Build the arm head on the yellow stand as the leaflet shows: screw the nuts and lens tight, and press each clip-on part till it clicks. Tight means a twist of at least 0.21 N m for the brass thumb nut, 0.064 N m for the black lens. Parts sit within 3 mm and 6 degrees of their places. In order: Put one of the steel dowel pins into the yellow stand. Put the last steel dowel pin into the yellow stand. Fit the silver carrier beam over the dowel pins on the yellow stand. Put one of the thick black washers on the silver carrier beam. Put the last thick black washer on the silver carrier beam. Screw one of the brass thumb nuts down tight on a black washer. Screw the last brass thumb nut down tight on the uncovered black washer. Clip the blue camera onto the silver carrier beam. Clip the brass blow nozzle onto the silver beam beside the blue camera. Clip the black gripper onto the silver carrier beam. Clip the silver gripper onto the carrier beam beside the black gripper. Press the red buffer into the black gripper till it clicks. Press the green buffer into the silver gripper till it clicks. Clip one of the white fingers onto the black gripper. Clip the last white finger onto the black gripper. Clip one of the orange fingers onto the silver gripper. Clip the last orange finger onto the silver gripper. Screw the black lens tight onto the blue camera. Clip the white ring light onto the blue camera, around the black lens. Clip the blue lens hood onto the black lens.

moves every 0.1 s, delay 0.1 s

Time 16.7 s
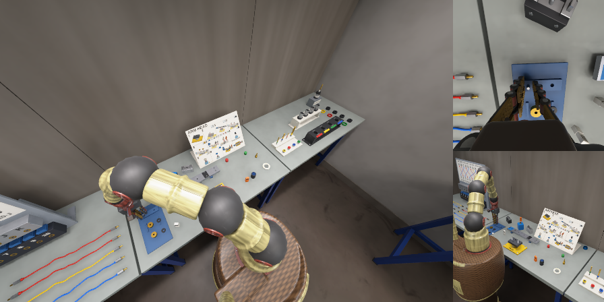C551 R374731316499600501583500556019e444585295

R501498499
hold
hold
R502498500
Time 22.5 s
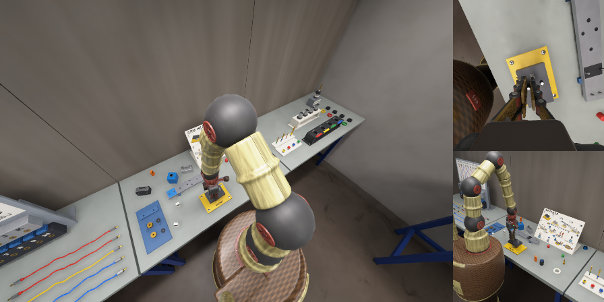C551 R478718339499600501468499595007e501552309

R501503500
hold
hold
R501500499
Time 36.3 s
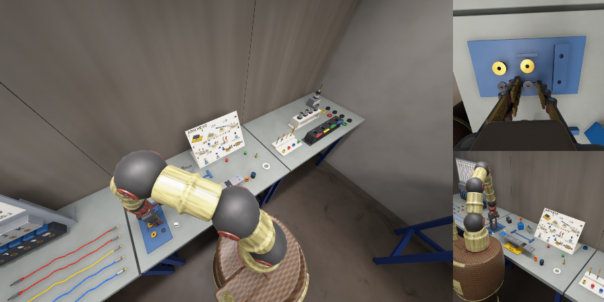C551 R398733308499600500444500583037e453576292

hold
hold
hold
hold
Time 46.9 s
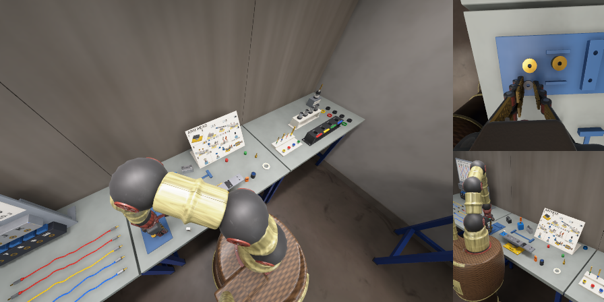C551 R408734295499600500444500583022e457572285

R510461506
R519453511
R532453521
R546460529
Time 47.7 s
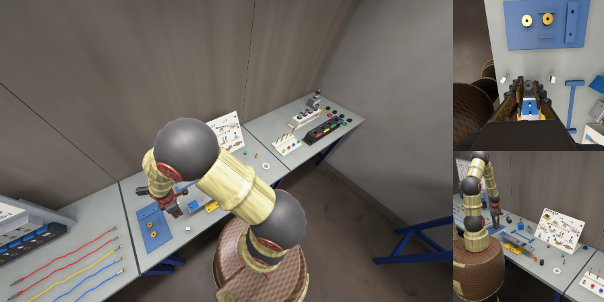C551 R435709314498600500444499583022e483551290

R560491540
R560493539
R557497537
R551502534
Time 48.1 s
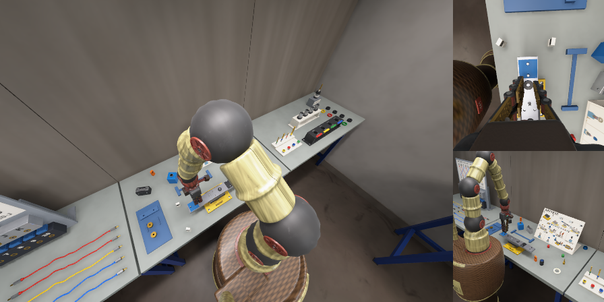C551 R462706332498600500444499583022e500546297

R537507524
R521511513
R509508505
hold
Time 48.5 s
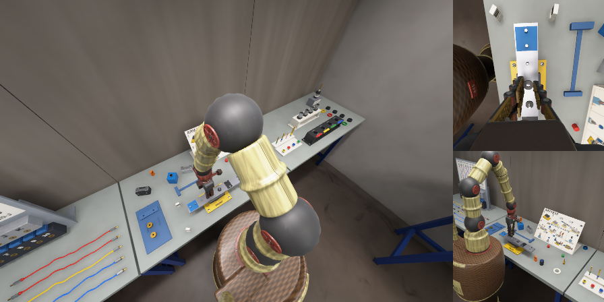C551 R472710339499600500444500583022e502548302

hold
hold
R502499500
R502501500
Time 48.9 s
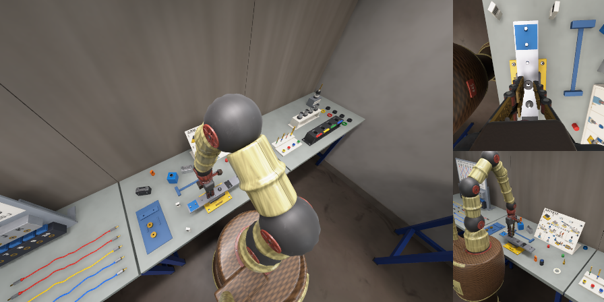C551 R472710339500600501444499583022e502548303

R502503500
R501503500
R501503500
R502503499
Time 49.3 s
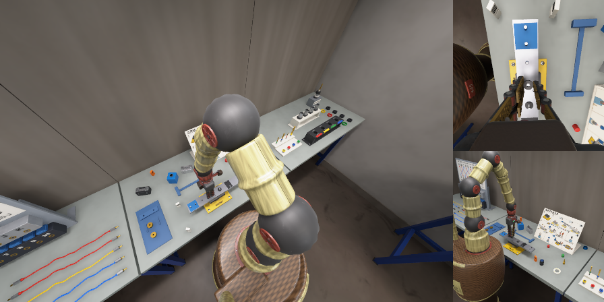C551 R472712340500600501444499583022e501549304

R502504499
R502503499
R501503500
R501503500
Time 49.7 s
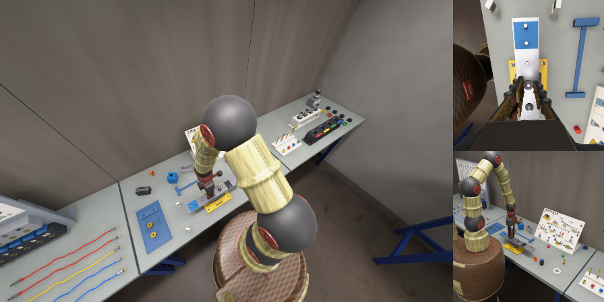C551 R472714339500600501444499583022e500550305

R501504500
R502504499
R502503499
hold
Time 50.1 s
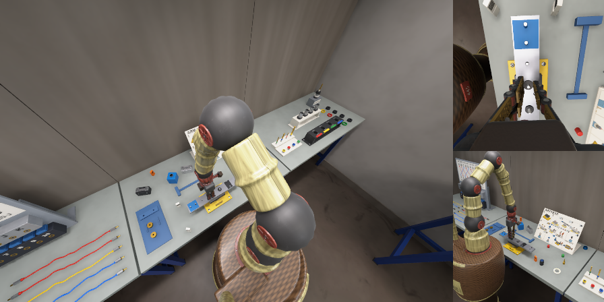C551 R472716339500600501444499583022e499551306

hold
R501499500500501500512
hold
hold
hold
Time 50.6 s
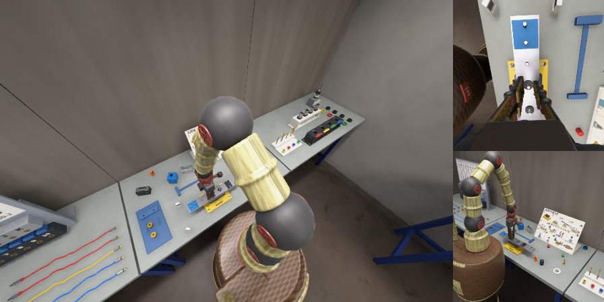C551 R472716339500600501445499583022e499551307

hold
hold
R502500499
hold
hold
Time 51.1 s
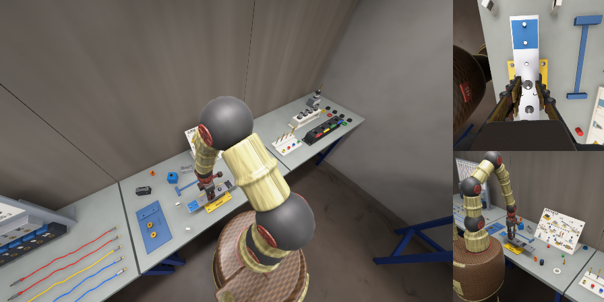C551 R472716340500600501445499583033e499551307

R501490498
R498480496500499500509
R488473491
R477473483500500500500
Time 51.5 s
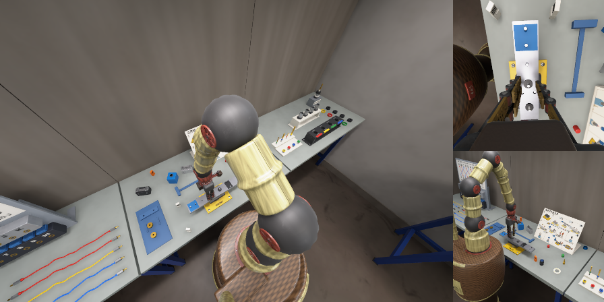C551 R470710337500600501444499583034e501547301

R462481475
R452493468
R447504465
R446509464
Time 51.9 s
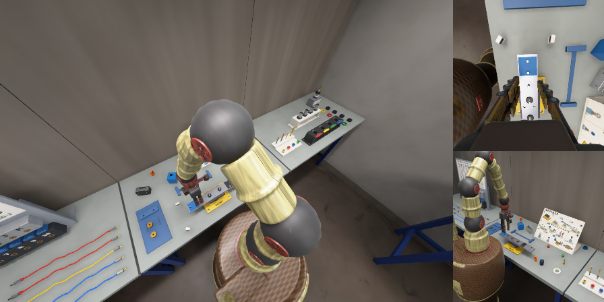C551 R454705327500600501444499583042e497546295

R446512464
R447512463
R447512463
R447512463
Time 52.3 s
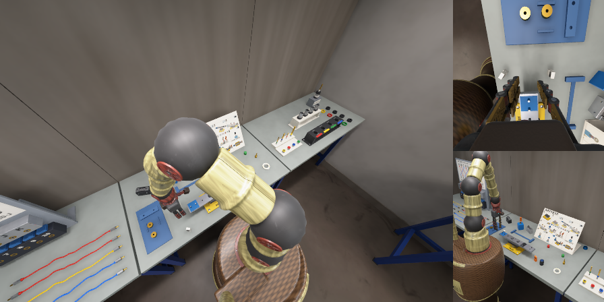C551 R428711310501600501444499583042e479553289

R447513463
R447514464
R451515466
R457515471499500502500
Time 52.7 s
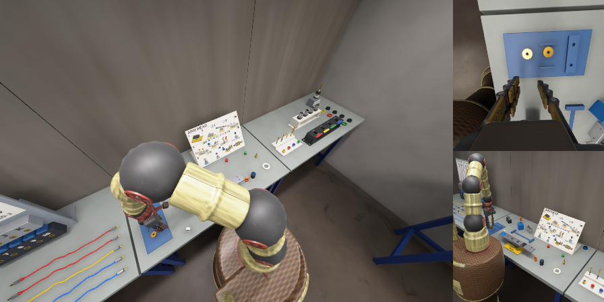C551 R407717295501600501444499583042e465562282

R471515479
R484513488
R494507495
hold
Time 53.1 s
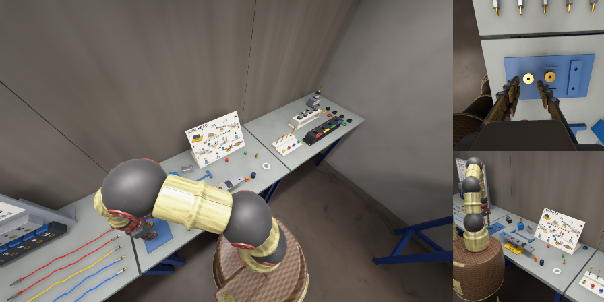C551 R398723289500600501444499583042e458568280

hold
hold
R501510500
R501521500
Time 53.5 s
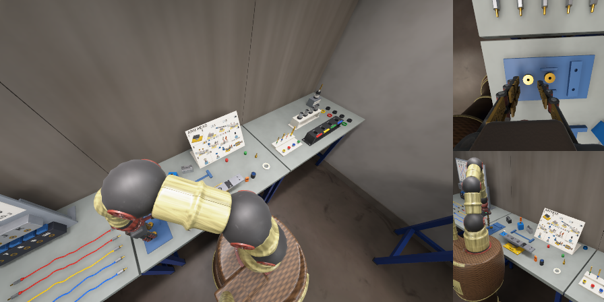C551 R397724289499600500444499583042e457569280

R502524500
R501517500
R501508499
R502501499
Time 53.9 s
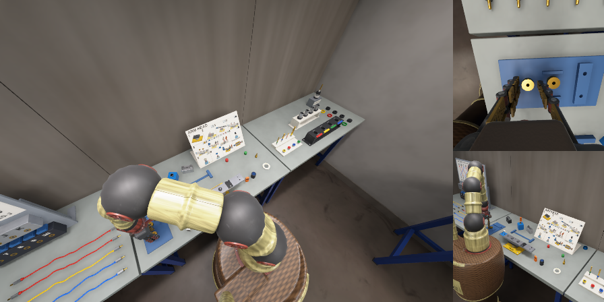C551 R398733289499600500444500583042e453574281

hold
R502498500500500500482
hold
hold
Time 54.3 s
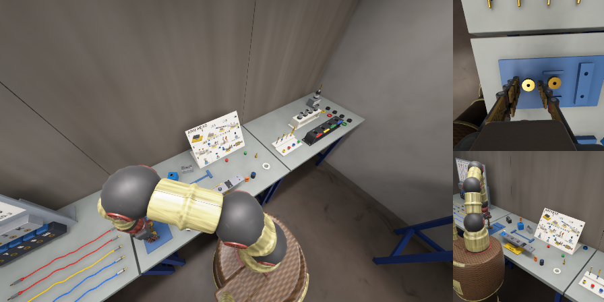C551 R398733289499600500444500583042e453574281

hold
hold
hold
hold
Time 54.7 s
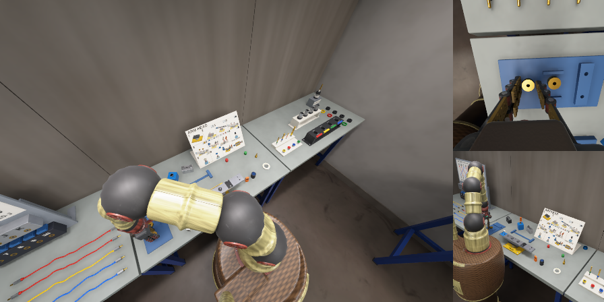C551 R398733289499600500444500583031e453574281

hold
hold
R501498500500500500495
hold
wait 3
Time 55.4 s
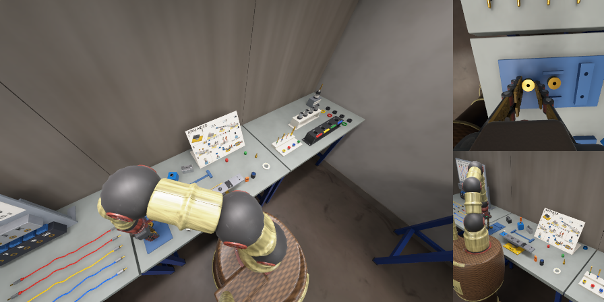C551 R398733289500600500444500583028e453574281

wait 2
R502488500
R504476501
R510461505
R519453511500498500500
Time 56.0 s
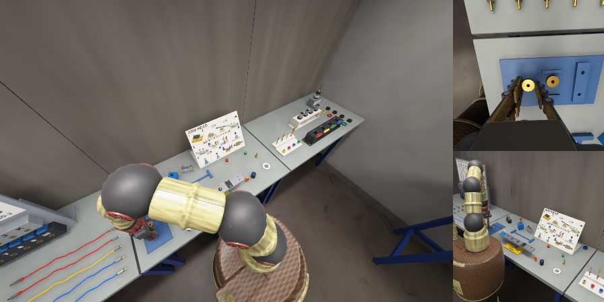C551 R399727290499600500444499583028e459568281

R533454521500496500500
R546463529500494499500
R555476535500492499500
R558486538501491499500
